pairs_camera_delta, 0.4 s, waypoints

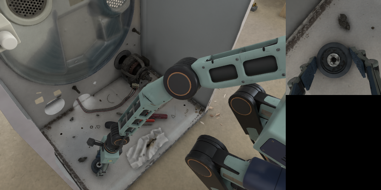R -195 313 980, -40 61 68, -15 -78 61, 74. Camera 1020, 0 -61 -79

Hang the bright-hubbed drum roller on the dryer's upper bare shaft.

position x=+1 y=-18 z=-19 rotation rx=+2.3 ry=-3.4 rz=-7.1 grip=-9
